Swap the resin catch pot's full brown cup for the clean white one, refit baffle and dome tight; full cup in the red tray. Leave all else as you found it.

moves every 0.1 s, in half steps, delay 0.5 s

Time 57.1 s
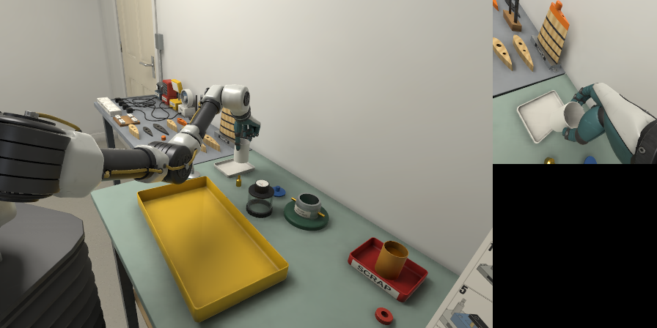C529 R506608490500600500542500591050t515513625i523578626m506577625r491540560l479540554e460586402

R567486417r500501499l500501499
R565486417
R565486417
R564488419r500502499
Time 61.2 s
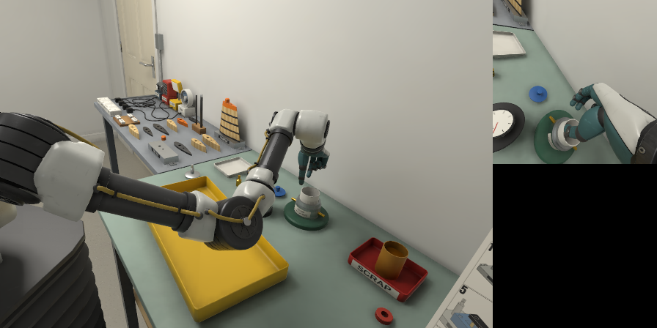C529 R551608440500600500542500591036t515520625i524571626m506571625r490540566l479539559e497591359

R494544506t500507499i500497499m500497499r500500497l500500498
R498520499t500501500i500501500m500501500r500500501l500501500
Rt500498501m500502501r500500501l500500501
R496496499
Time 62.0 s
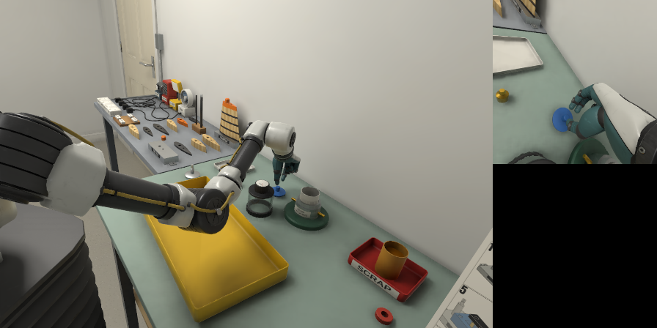C529 R538626460500600500542500591019t515531623i524564624m506564624r490540564l479539558e482599376

R497530497
R497526497t500506500i500496500m500495500
R496516499
R498504499t500506500i500496500m500495500
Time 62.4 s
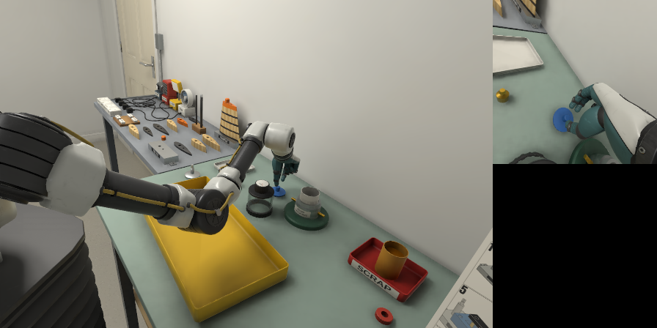C529 R537626460500600500542500591025t515527625i524566625m506567625r490540566l478539560e482599376

Rt500505500i500496500m500495500
Rt500505500i500496500m500495500
R497496497t500501500i500496500m500495500
Ri500495500m500500499
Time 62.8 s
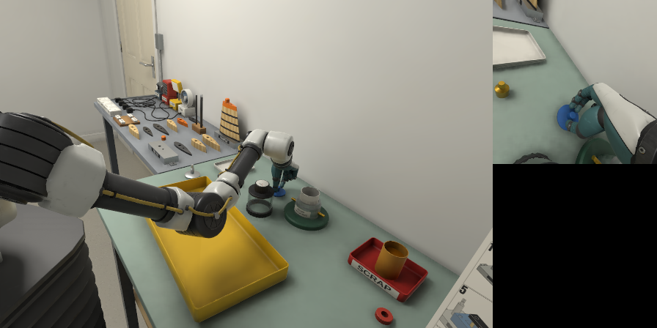C529 R537633460500600500542500591020t515530625i524565625m506564625r490540566l478539560e481600375

Ri500495500
R498494499i500495500
R498480499t500507498i499499499m500496499l501500499
R498460499t501512497i499498499m500494499r500500497l501500498
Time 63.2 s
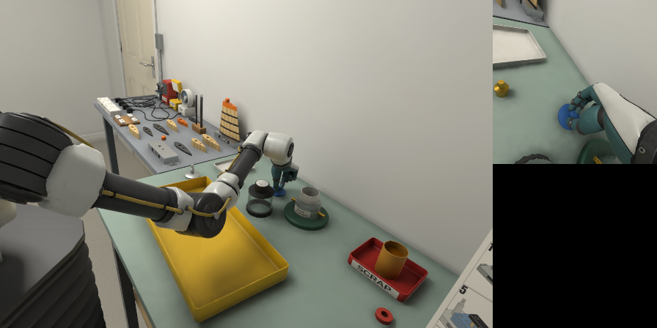C529 R537633460500600500542500591011t515534625i524560625m506560626r490540566l478539560e481601375

R499432496t501510497l501500497
R502412488t501510497i499497498r500500497
R514404473500502500500i499496498r500500497l501500497
R526408456m499494497r500500497
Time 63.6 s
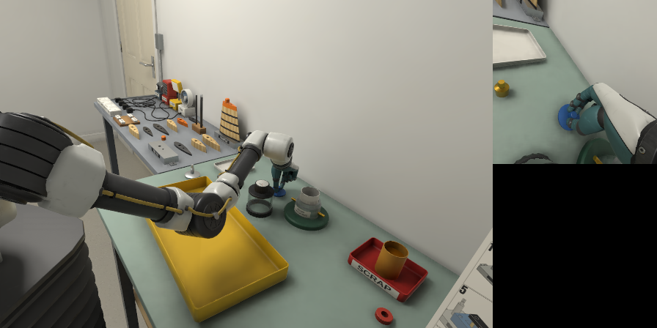C529 R537633460500600500542500591010t515533625i524556626m506560625r490540566l478539560e481601375

R536424439500502500500r500500497l501500498
R545440425500502500500r500500497l500500498
R551460416500504500500l500500498
R552472417t500510497m500494498r500501497l500501498
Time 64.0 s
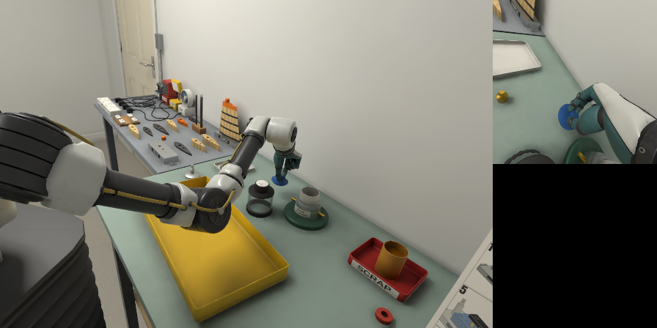C529 R538619459500600500543500591008t515535625i524557625m507560626r490540563l479539557e483598376

R544490429500502500500
R532504444l500501499
R518520466499502502500m500493497r500501499l500501499
R508526482i499495499
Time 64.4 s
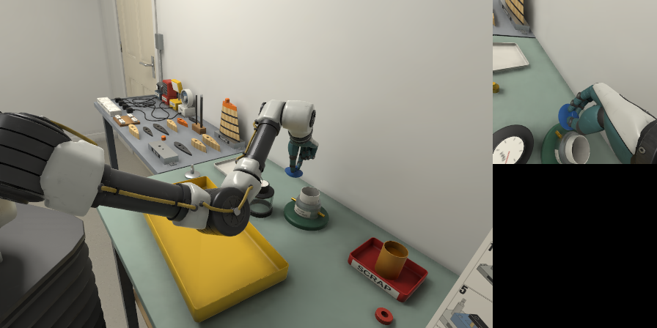C529 R547605445500600500544500590008t516535625i524557625m506559625r490540560l479539554e493592367

R500520494t500511497r500501499l500501499
Rr499501499l500501499
Ri499496498
hold
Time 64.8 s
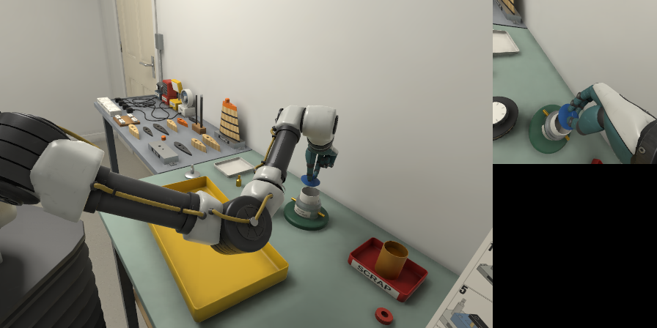C529 R557604432500600500546500589008t515535625i524557625m506559626r490541557l479540552e502586351

hold
R498502499
R498510499
R499516497
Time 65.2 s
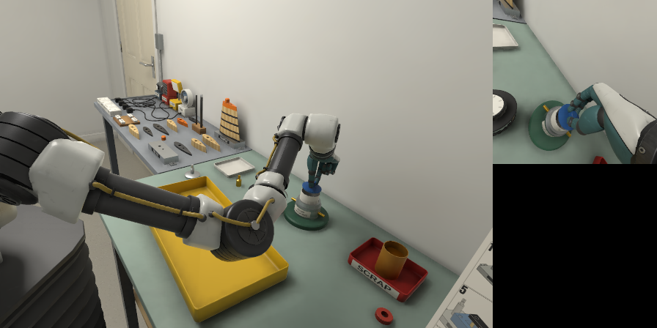C529 R557608431499600500546500589008t515535625i524557625m507559626r490542556l478541551e503586347

R497514497t500512496m499492496r500501500
R496508499
R496500499t500509497i499497499m500494497
Rt500503499i500499500m500498500
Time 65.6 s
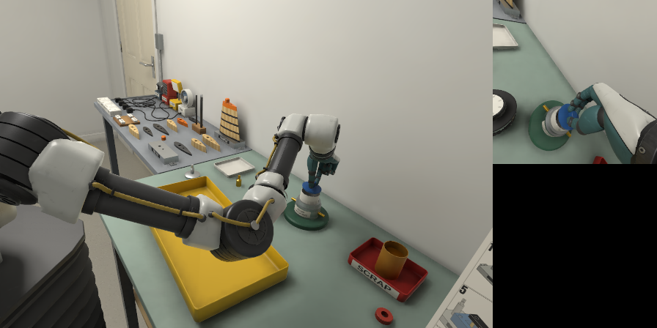C529 R557609431500600500546500589008t515535625i524557625m507559626r490542556l478542551e502586347

R499494497t500499500i500501500m500502501r500499500
Rt500497500i500503500m500504501
R498492499t500499500i500501500m500501500
R496478499t500498500i500503500m500502500
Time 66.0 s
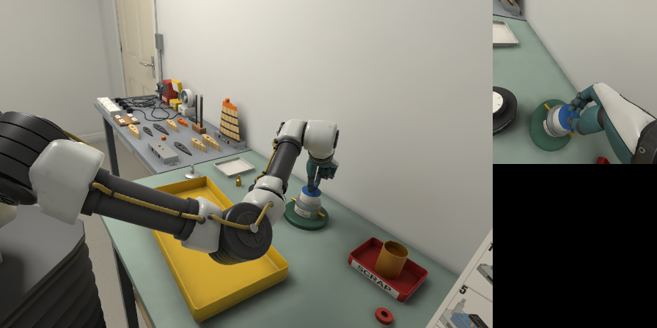C529 R557612431500600500546500589008t515535625i524557625m506559625r490543556l478542551e502588347

R494460498t500492500i500509500m500508500r500499502l500499501
R488452498501500498500t500482499i500518500m500518499r500498503l501498505
R476460502i500517500r500499506l501498505
R447476505i500512500l501498504
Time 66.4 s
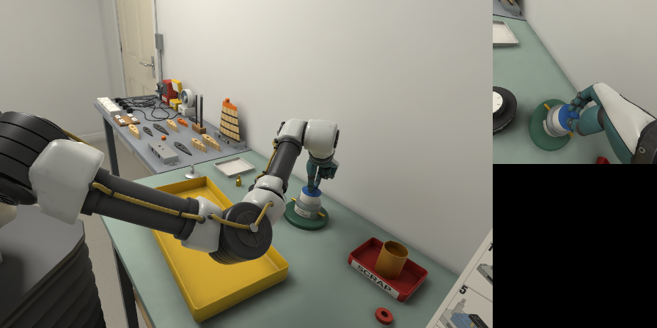C529 R558612430499600500546500589013t515533625i524559625m506561626r490542556l478542551e502587347

R418494510t500496500m500503500r500500503l500500504
R397504511r500500502
R388506512r500500502l500500503
R392506513r500500502
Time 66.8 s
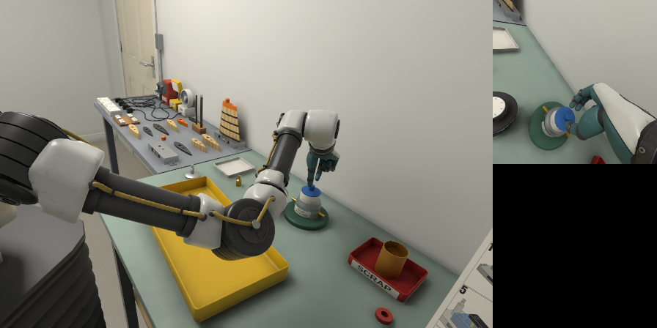C529 R556605431500600500546500589036t515521625i524571625m506573625r490540559l478540554e503586347

R405508511r500500502
R433512509r500500502
R463514504
R483508500
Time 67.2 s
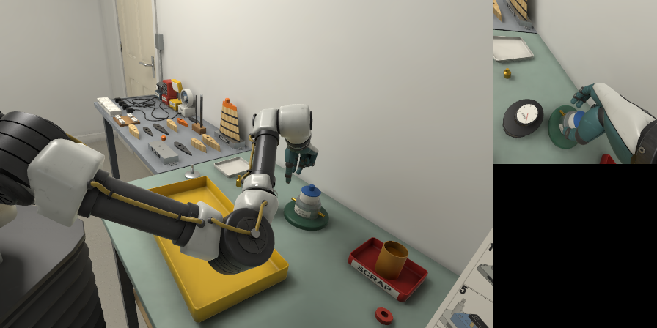C529 R539604433501600500546500589050t515514624i524579625m506579625r490540563l478539558e503588342

R494500500
hold
hold
hold
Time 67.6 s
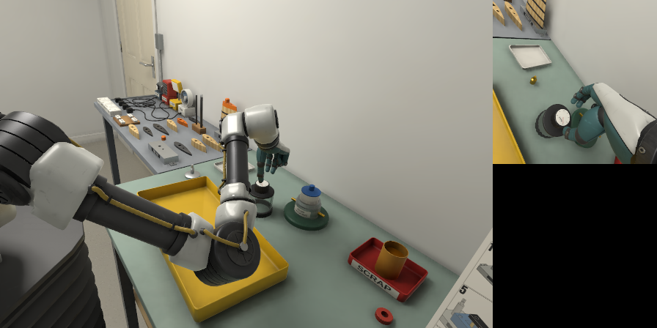C529 R522607435501600500546499589050t515514624i524579625m506579625r490540566l478539560e498596343

hold
hold
R497498501
hold
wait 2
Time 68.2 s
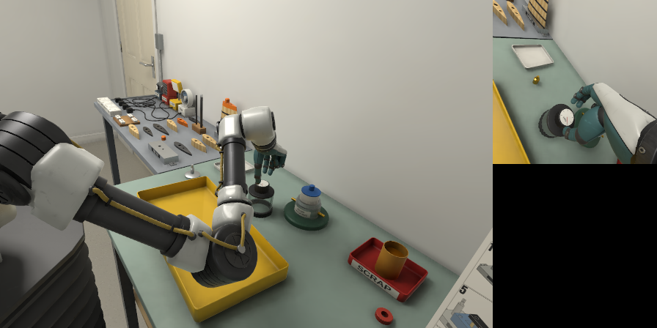C529 R521608435500600500546500589050t515514624i524579625m506579625r490540566l478539560e496598343

R496512499
R496528499
R498536499
R498532499t500505500i500495500m500495500
R498522499
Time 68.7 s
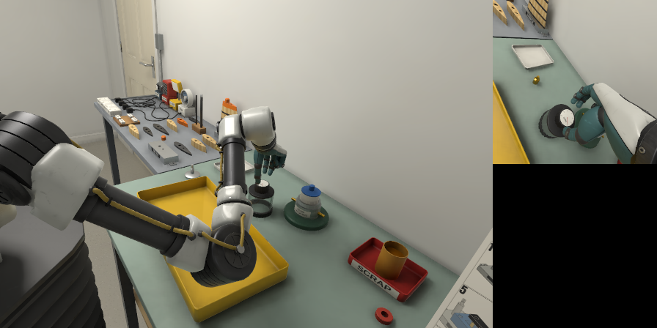C529 R521608435500600500546500589050t515514624i524579625m506579625r490540566l478539560e496598344

Rt500505500i500495500m500495500
Rt500504500i500496500m500495500
Rt500499500i500496500m500495500
Rt499500500i500501500m500499500
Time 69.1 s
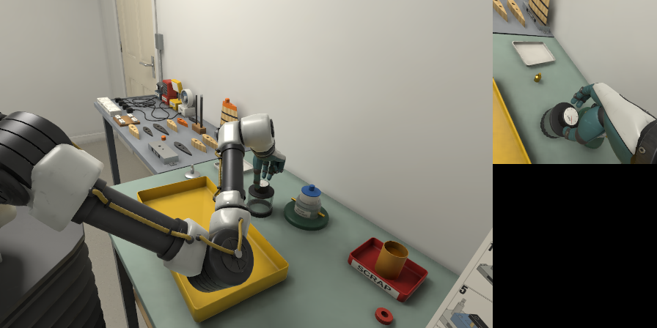C529 R521613435500600500546500589050t515514624i524579625m506579625r490540566l478539560e495600342

R496498499t501511498i499496499m500496498r500500499l501500499
Rt502524495i499491498m500492497r500500497l501500497
R498494499t503530492i499487497m499488496
R498478499500498500500t502528492m499487496r500500497l501500497
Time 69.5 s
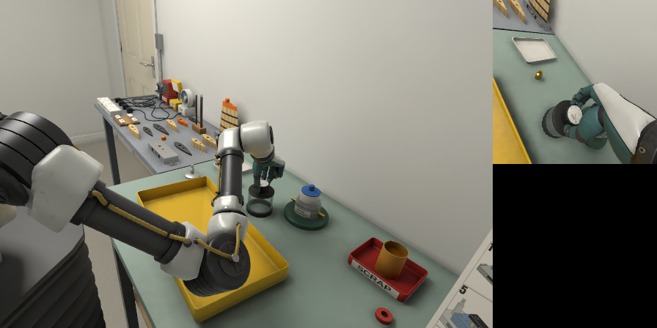C529 R521616435500600500546500589040t515518625i524574625m506574625r490540566l478539560e494602342

R498456499t502528492i498486497m500486496r500500497l501500497
R503426499500494500500
R510404497500490500500i498485497r500500497l500500498
R529398495500484500500r500500497l500500498
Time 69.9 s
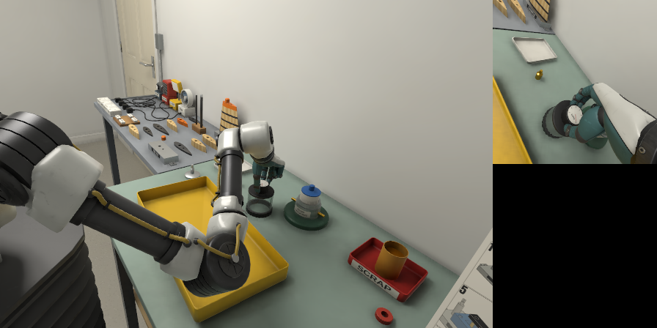C529 R521617435500600500546500589038t515520624i524572625m506573625r490540564l479539558e494602342

R549404492500478500500
R572416489500474500500
R587430488502472501500m499486495r500501498l500501499
R596446487503472499500
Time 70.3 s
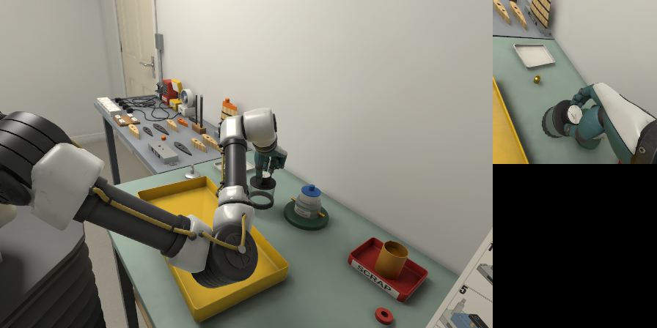C529 R522606435500600500543500590037t515521624i524572625m506573625r490540561l480539555e497598343

R596458485501472498500
R583474487501474498500r499501499l500501499
R563492490501476498500
R536514494499482497500
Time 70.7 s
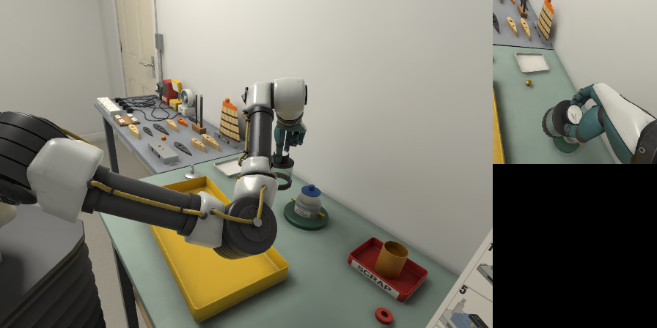C529 R534588433500600499528501596037t515521624i524572625m507573625r490540558l479539553e504584346

R514524496499486497500r500502499l500501499
R503518497
hold
hold
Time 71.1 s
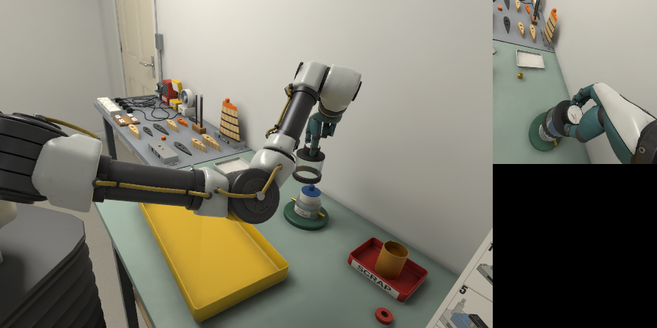C529 R554581431499600500508500600037t515521624i524572625m506573625r490541557l478540552e505575358

hold
hold
R495496496
hold
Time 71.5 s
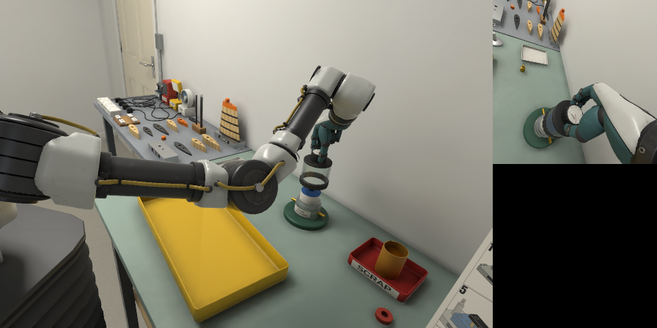C529 R558586431500600500500500600037t515521624i524572625m506573625r490543556l478542551e504572363

hold
hold
R494502498500494500500
R494510498502486501500
R496524499502476501500
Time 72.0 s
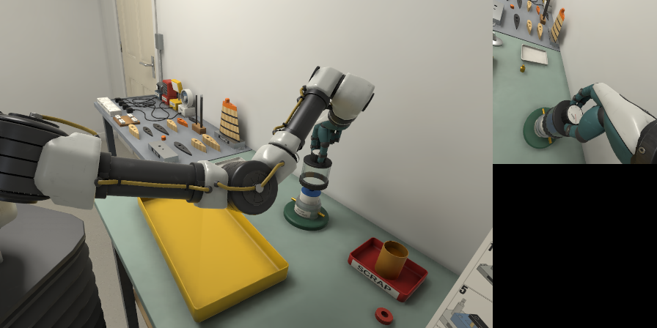C529 R557586431500600500500500600037t515521624i524572625m506573625r490543556l478542551e504572362

R497534497500470500500
R497538497500466500500
R497536497500464500500
R494530498501470498500
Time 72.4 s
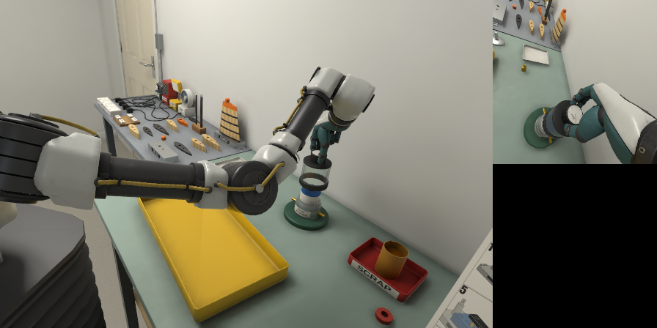C529 R557587431500600500497500600037t515521624i524572625m506573625r490543556l478542551e504572362

R492522497501478498500
R493516495498488499500
R493512495
hold
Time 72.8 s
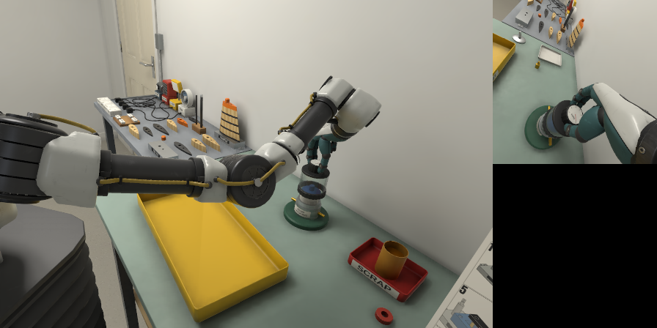C529 R558595431500600500475500597037t515521624i524572625m506573625r490543556l478542551e503571366

R496504494500504500500
R496498499501518498500
R496498499501536498500
R497498497500550500500t501528492m500487496
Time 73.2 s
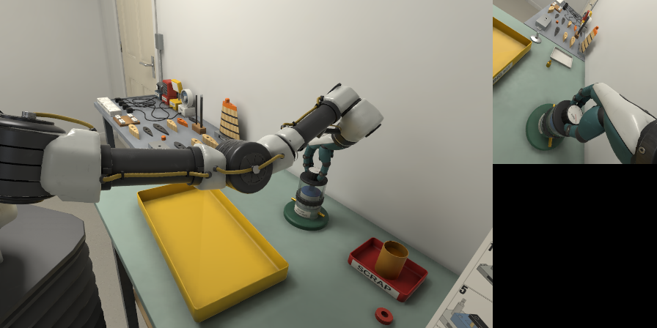C529 R557600431500600500462500592037t515521624i524572625m506573625r490543556l478542551e501566371

R497498497500564500500
R497498497500576500500
R496498499502582501500
R496498499502588501500
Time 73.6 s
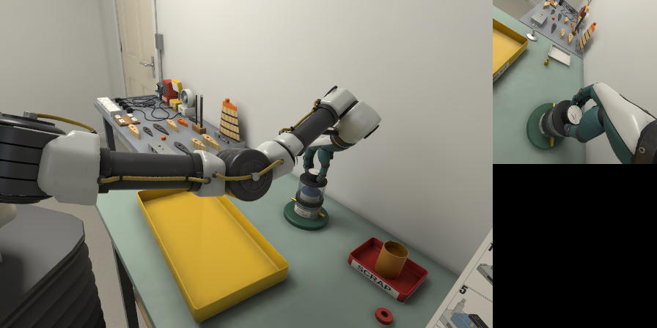C529 R557601431500600500470500595037t515520624i524572625m506572625r490543556l478542551e502569369

R496498499500592500500
R496498499500598500500
R497498497500604500500
R497498497500608500500
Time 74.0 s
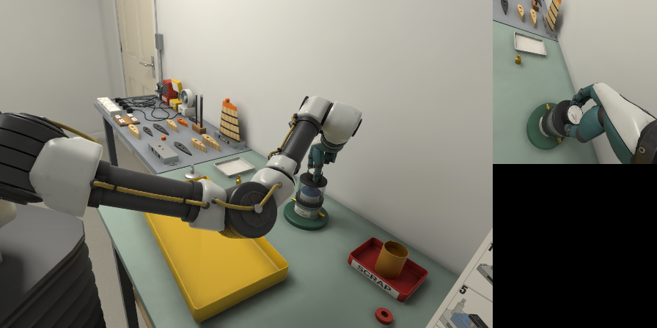C529 R557601431500600500517500599037t514520624i524572625m506573625r490543556l478542551e504580354

R497498497498608499500
R497498497498608499500
R495498496498604499500
R495498496498598499500
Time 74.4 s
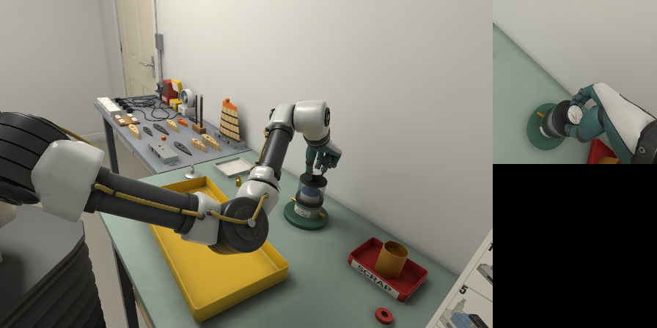C529 R557601431500600501575500566037t514521624i524572625m506573625r490543556l478542551e501588352

R495498496497590501500
R495498496497576501500
R495498496500564500500
R495498496500546500500t502519496i499491498m500491498
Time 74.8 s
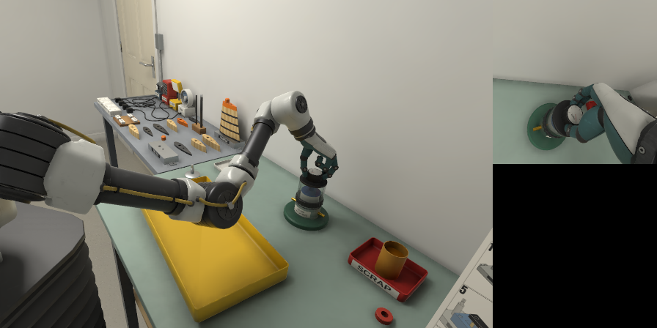C529 R557601431500600501600500495037t514521624i524572625m506573625r490543556l478542551e489592373

R493498495t500504500i500498500m500498500
R493498495500502500500t500499500i500502500m500501500
Rt499497500i500503500m500503500
R495498496500490500500t499494500i499506500m500506500r500500501l500500501
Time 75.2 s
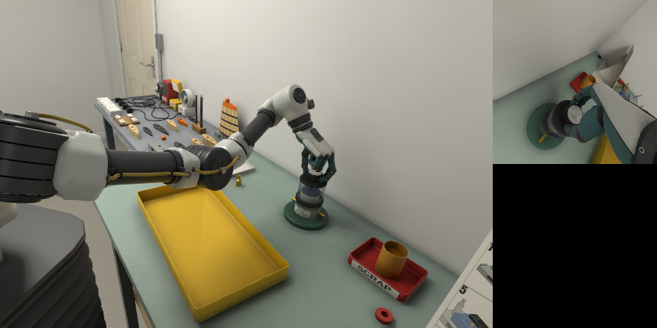C529 R558601431500600500579500439037t514521624i524572625m506573625r490543556l478542551e482579391

R497498497500470500500t500494500i499506500m500506500r500500503l500499504
R499498497500448500500t500497500i499504500m500503500r500499504l501497504
R499496497502428501500t501500500i500501500r500498507l500499504
R497494497502418501500i500499500m500499500r500499504l500500502
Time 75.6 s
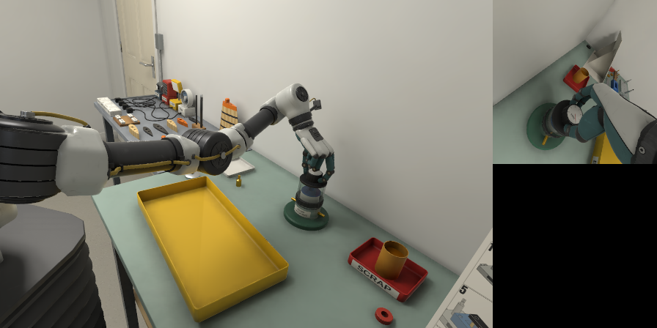C529 R557601431501600500570500428040t515519625i524574626m506574626r490543556l478542551e481572395

R497494497500406500500r500501503l500500502
R499496497500398500500r500500502
R498494499500392500500r500500502l501500502
R496494499500388500500
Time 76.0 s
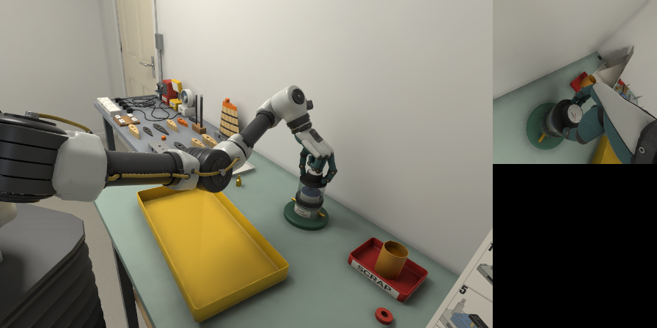C529 R557602431500600500586500449051t514514624i523580625m506580626r490542559l478540554e482581390

R496494499502390501500r500499501l500500502
R496494499502394501500r500499501
R498494499502400501500l500500501
R498494499502406501500r500500501l501500501
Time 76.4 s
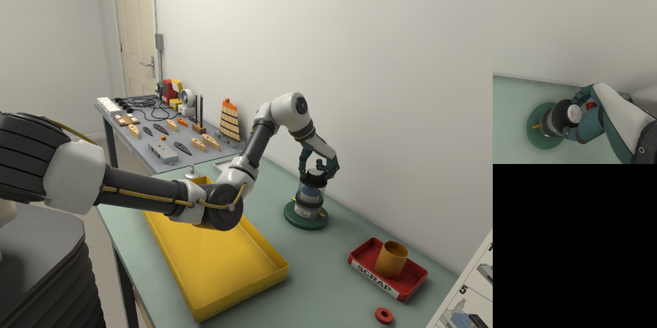C529 R557602430500600500598500517050t515514625i523579626m506579626r490541564l478539557e489593372

R500492500503412503500
R501494498501420503500
R498496499502428501500t500502500i500498500m500497500
R496496499503448499500t500505500i500495500m500495500
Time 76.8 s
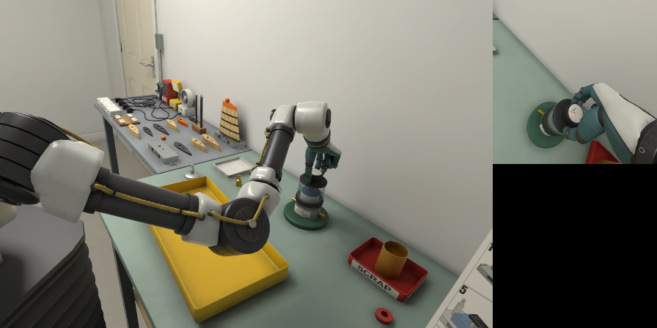C529 R557602430501600499557501582050t515514625i523579626m506579626r490540565l478539559e501588351

R494494500500470500500i500495500m500494500
Rt500505500i500495500m500494500
R497496497500498500500t500499500i500495500m500494500
Ri500495500m500500499
